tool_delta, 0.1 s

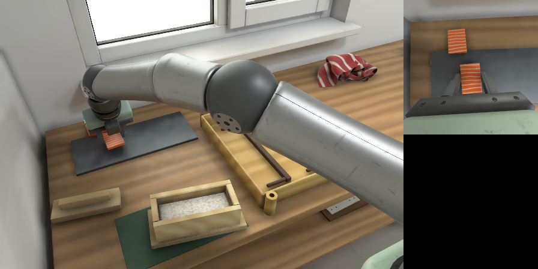R -264 523 656, -18 92 35, 89 0 45, 48. Base. Camera 1384, -2 63 78, 100 3 0

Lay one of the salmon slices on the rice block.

R492508464503500493497 B500500500
